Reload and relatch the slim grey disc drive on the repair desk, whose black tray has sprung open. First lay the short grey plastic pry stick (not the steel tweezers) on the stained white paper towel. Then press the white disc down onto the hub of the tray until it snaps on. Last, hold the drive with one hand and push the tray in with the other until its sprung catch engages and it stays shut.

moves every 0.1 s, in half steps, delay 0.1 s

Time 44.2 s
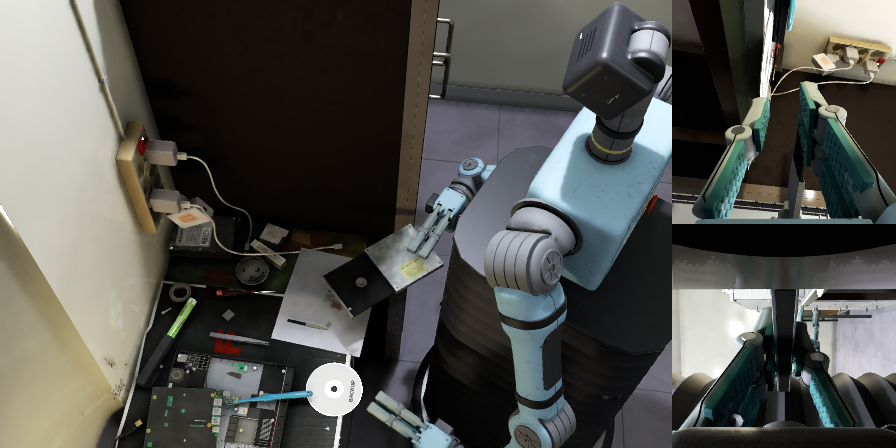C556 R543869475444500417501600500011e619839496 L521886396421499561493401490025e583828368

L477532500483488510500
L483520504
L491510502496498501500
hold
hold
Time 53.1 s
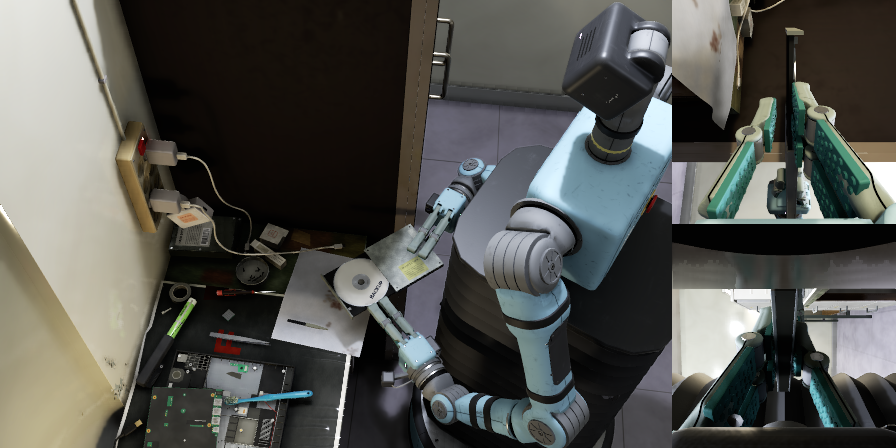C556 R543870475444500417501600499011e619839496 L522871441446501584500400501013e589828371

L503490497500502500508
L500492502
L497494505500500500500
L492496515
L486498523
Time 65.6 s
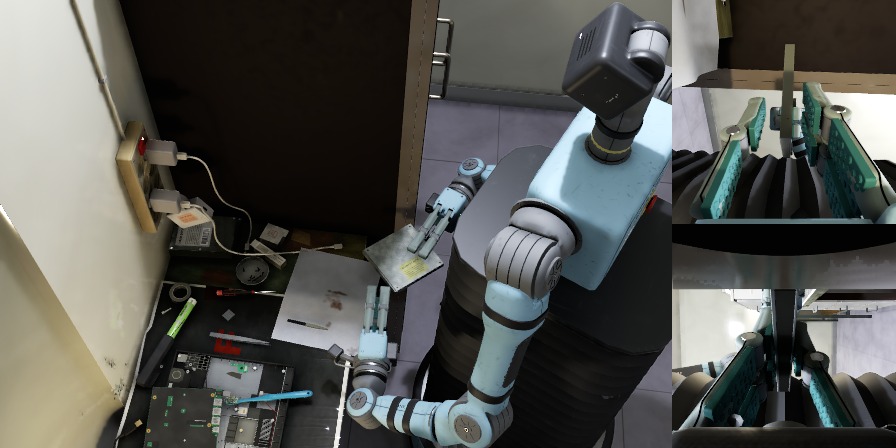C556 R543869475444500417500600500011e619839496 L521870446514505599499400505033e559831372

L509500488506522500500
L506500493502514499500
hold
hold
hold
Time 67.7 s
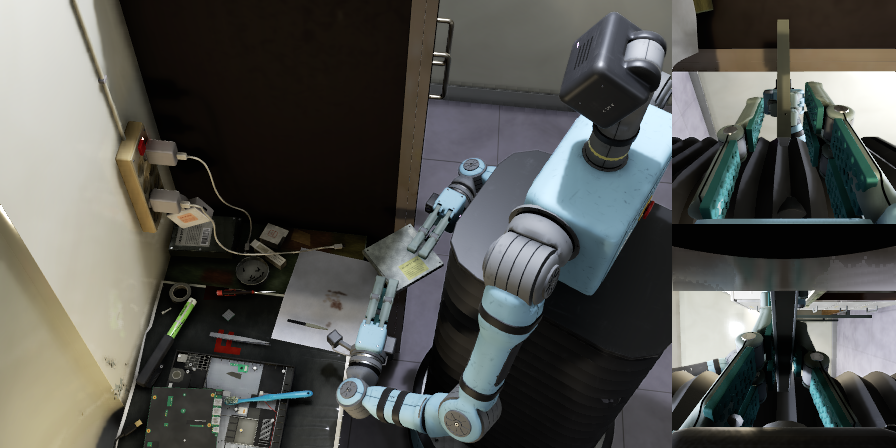C556 R543870476445500417500600499011e620844494 L524869453526500597500400500034e556837377

L507500520
L502500507
hold
hold
L500500500500500500466
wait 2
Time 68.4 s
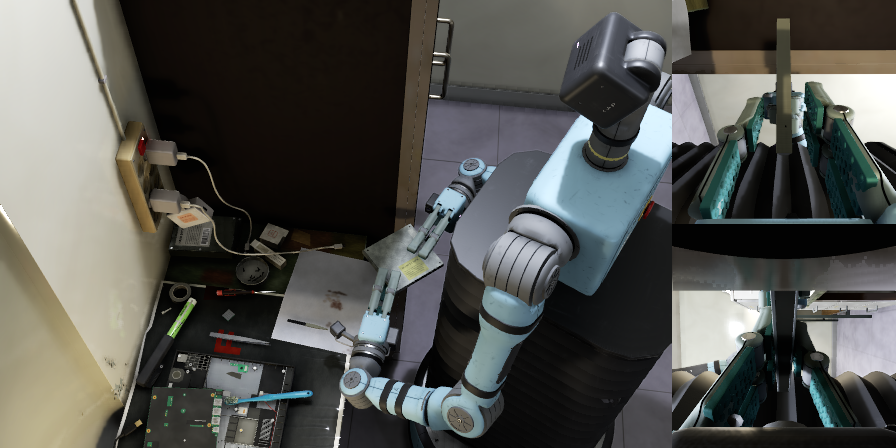C556 R543870476445500417500600499011e620844494 L525870456526500597500400500034e557838380

hold
hold
hold
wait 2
R500498500500500500521
hold
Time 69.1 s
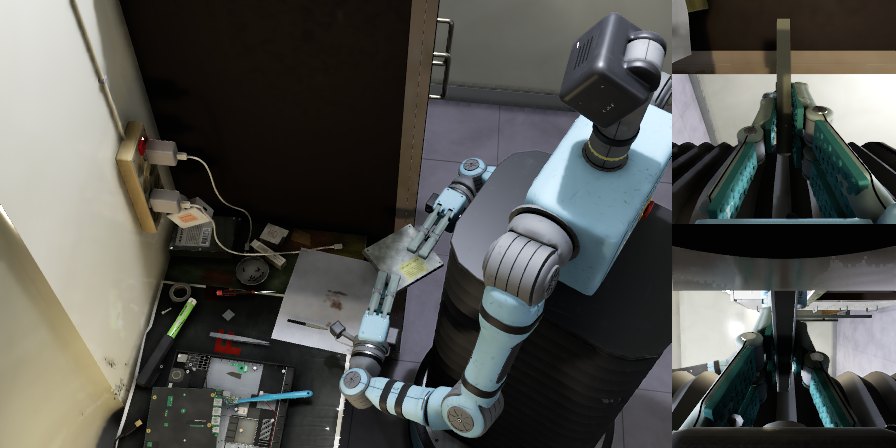C556 R543870476445500417500600499011e620844494 L525870456526500597500400500011e557838380

hold
hold
hold
hold
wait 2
R510500511 L488496489
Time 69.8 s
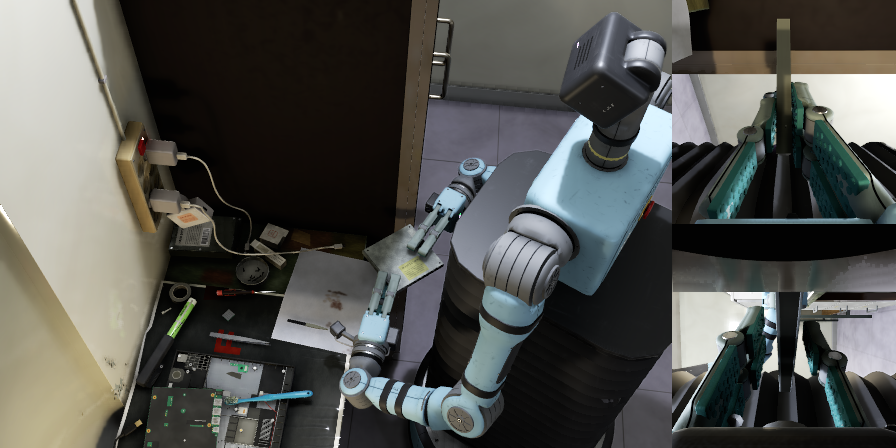C556 R543869476445500417500600499032e620844494 L525870456526501597500400501011e557838380

R518500525 L473494477
R528500538 L453492465500498500500
R530502545 L440492460500496500500
R528500542 L430492459498490500500
R521500532 L426494467498484501500
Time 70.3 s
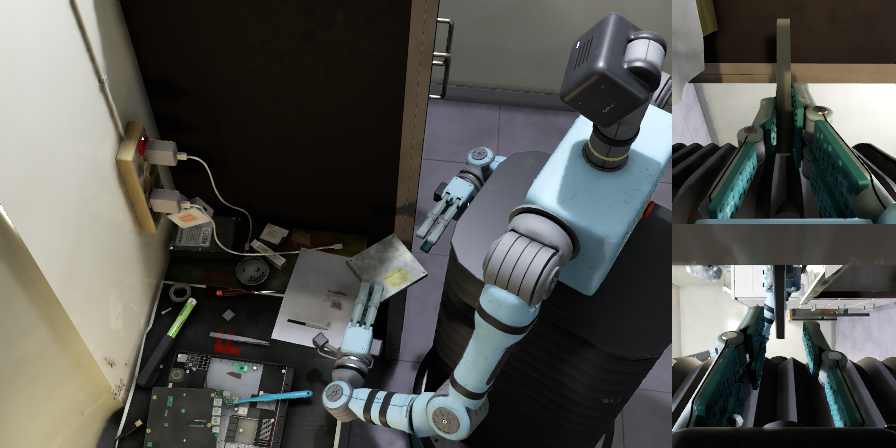C556 R548870484444500417501600500032e624844499 L515868449525500597500400501011e551836378

R513500516 L421496472500478502500
R505500505 L419496471500476500500
L419496471498476500500
L418496473498476501500
L418496473498476501500
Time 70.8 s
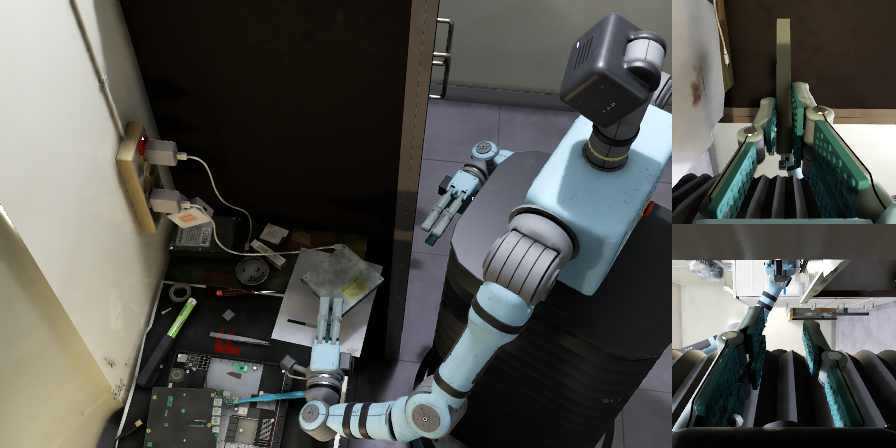C556 R550869487445500417501600500032e626844503 L495867441506502600500400502011e541832377

L420496474498476501500
L430496476500480500500
L447498482500484500500
L469498490
hold
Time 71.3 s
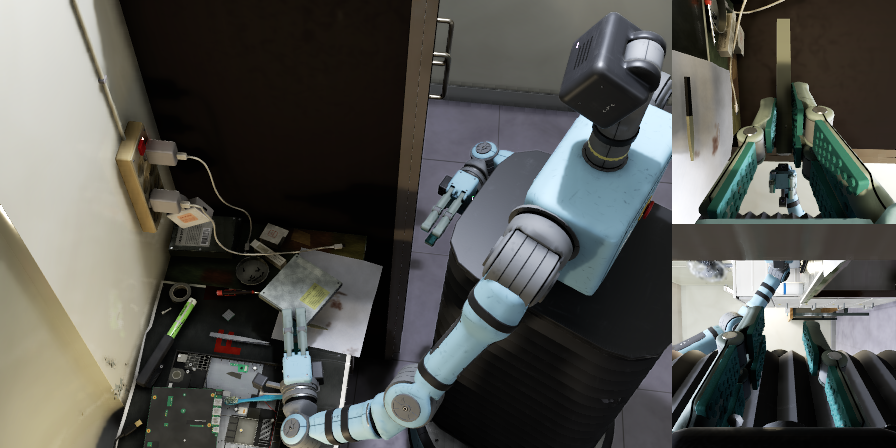C556 R550869487444500417501600500032e626844502 L478867435490503599500400503011e532829381

hold
hold
R500502500
R500508500e502508500 Le509510488
R500514500e502518499 Le516516479
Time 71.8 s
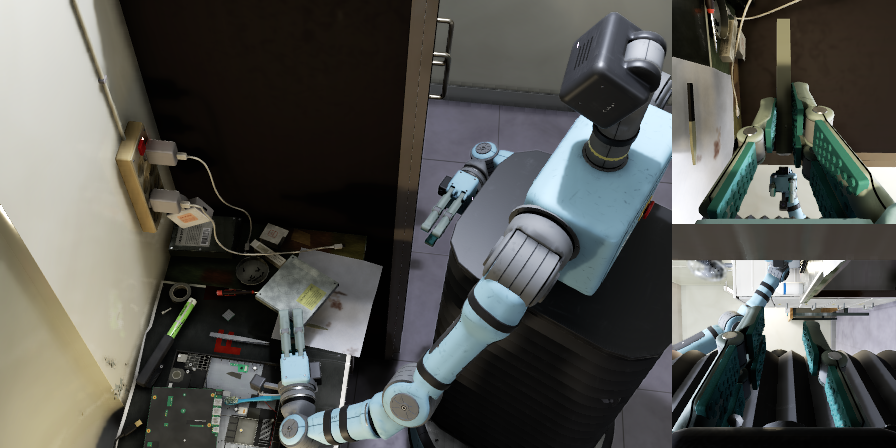C556 R550870487445500417500600499032e626844503 L478867435490503599500400503011e532828381

R502522500e502526499 L500498500e518522471
R502528500e502530500 Le516524469
R500534500e500536500 Le515526467
R500538500e500540500 Le513526466
R500540500e500542500 Le511526466
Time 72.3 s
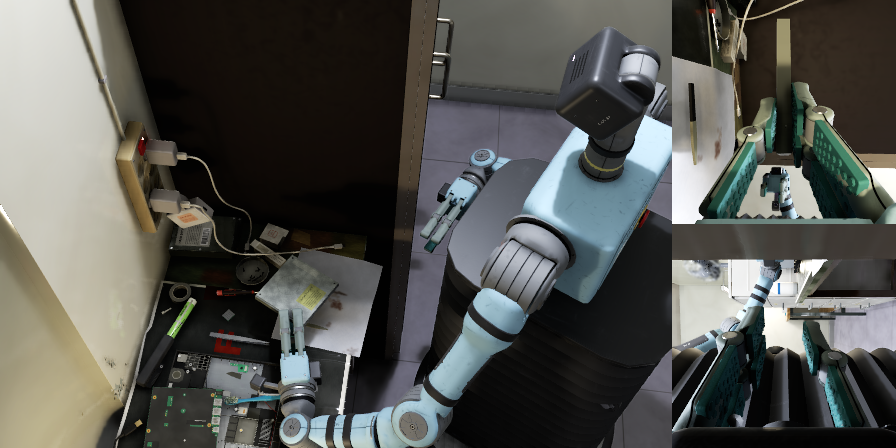C556 R550877487445500417501600499032e626851502 L478867435489504599500400504011e536834374

R500540500e502540500 Le510524469
R500536500e502538500 Le505522472
R500532500e502534500 Le504518476
R502528500e502528500 L502500500502500500500e503514480
R502520500e502520500 Le501510488
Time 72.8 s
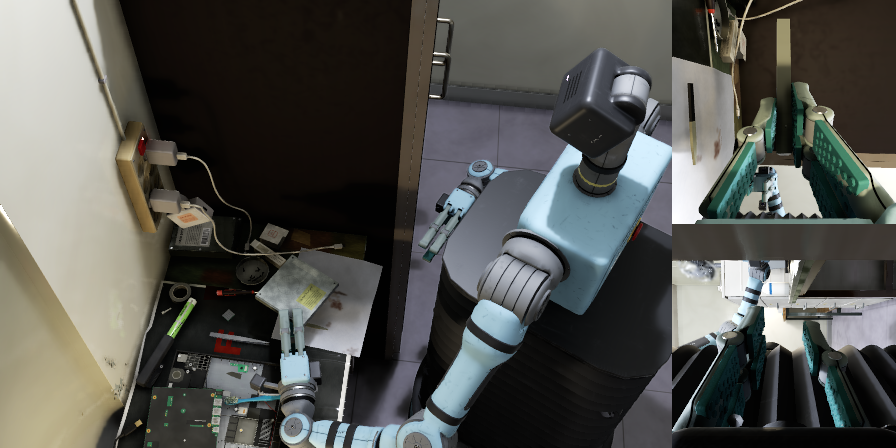C556 R550886487445500417500600499032e626861502 L478867435489504599500400504011e538840366

R500512500e500512500
R500504500
hold
hold
L481502501500494500500
L458504504500486500500
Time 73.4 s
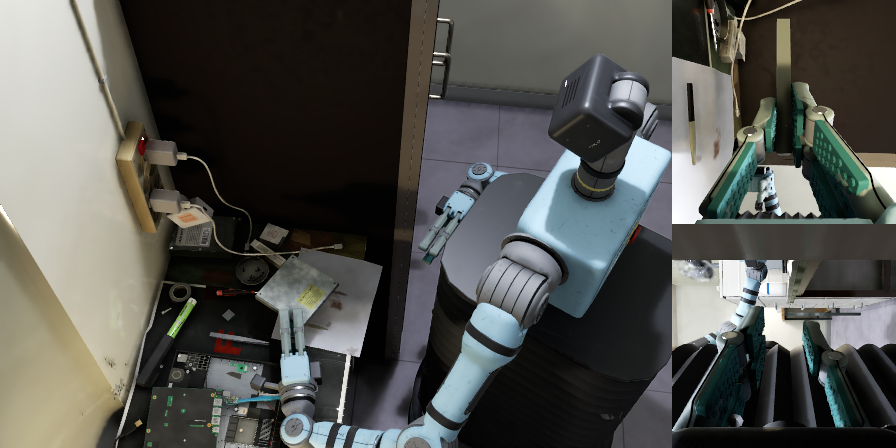C556 R550889487445500417500600499032e626864502 L478867435489503599500400503011e538841364

L432506508499476498500
L415508509499470498500
L409508508498468500500
L407508507496466499500
L407506507496466499500
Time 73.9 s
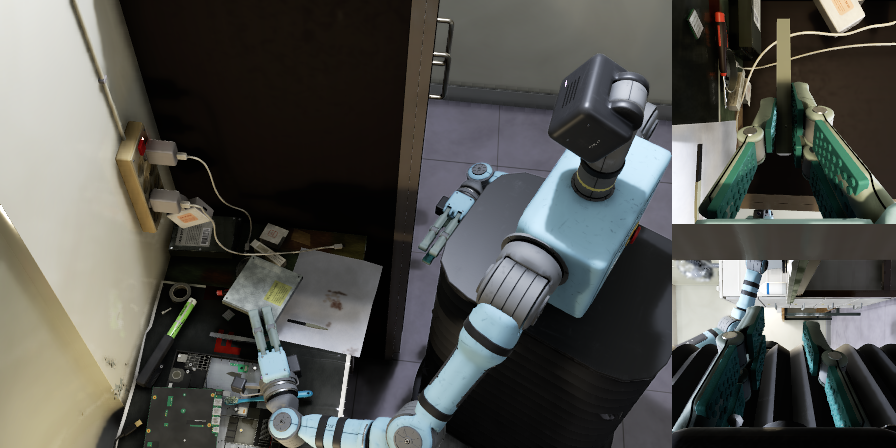C556 R550889487444500417501600500032e626864502 L461868436471505596498400504011e533844372

L407506507496466499500
L407508507499466498500
L409508510499468498500
L421508517496472499500
L437508527496476499500
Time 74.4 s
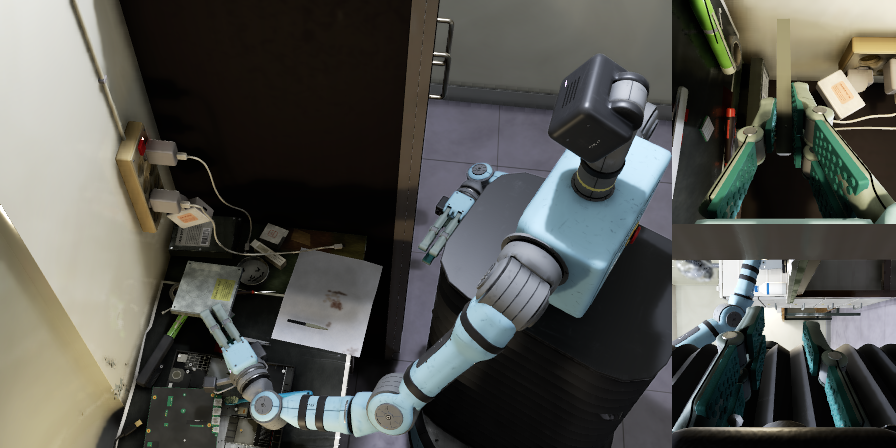C556 R550889487444500417501600500032e626864502 L437870438446507584495400505011e524844385

L466508543498484500500
L489508559498492500500
L506508567498496500500
L509506570
L511506571
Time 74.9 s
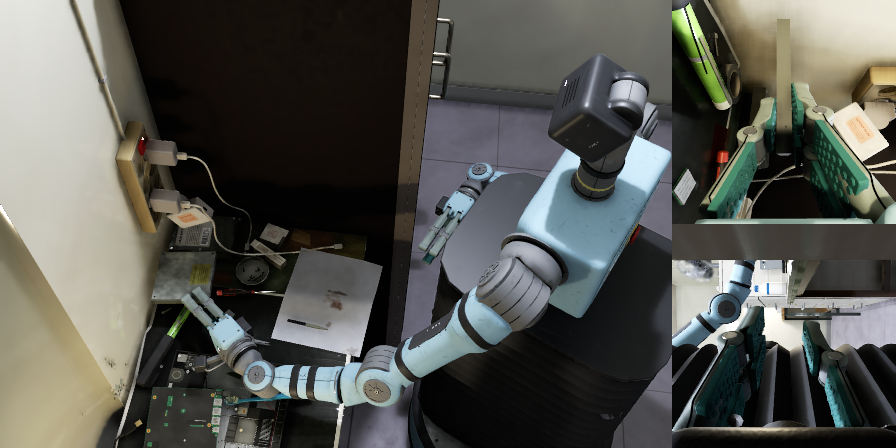C556 R550889487444500417501600500032e626864502 L429873450436510576494400508011e521845397

L511506571
L511508571500500500500
L512506567
L510508556500500498500
L507508545
